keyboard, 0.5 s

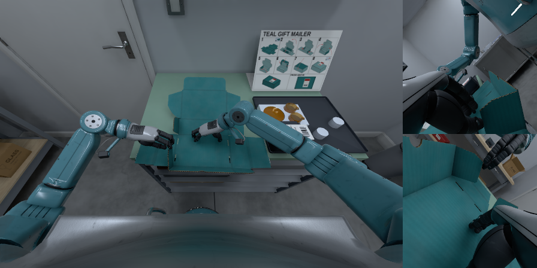R 27 525 323, -1 99 13, -100 -2 5, 96, tips 16 -10 122, 21 101 126, 4 103 125. L -129 440 241, 50 87 3, -87 50 6, 15, tips 15 -32 125, 21 -62 125, 4 -61 125. Base. Head 0 56. Camera 540, 0 83 56, 100 0 0

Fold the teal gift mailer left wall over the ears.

R> x14 L> a34 f5 s17 i14 q1 j1
